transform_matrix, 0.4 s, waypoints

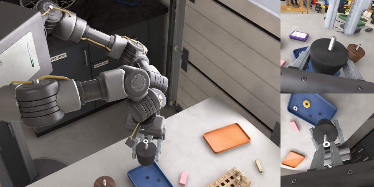R 610 11 180, -6 25 -97, -98 -21 1, 15. L 615 1 101, 29 -91 -28, -95 -30 -1, 66. Base. Camera 914 -672 1063, -32 66 -68, 90 43 0
right matrix: 0.205 -0.977 -0.060 0.610 -0.945 -0.214 0.248 0.011 -0.255 0.006 -0.967 0.180; gripper: 0.015
left matrix: 0.078 -0.954 0.289 0.615 -0.272 -0.299 -0.915 0.001 0.959 -0.007 -0.283 0.101; gripper: 0.066
base: 0.000 0.000 0.000

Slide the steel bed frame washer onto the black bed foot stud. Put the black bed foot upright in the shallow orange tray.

right matrix: 0.205 -0.977 -0.059 0.611 -0.945 -0.214 0.248 0.013 -0.255 0.005 -0.967 0.169; gripper: 0.000
left matrix: 0.078 -0.954 0.289 0.614 -0.272 -0.299 -0.915 0.001 0.959 -0.008 -0.282 0.101; gripper: 0.057
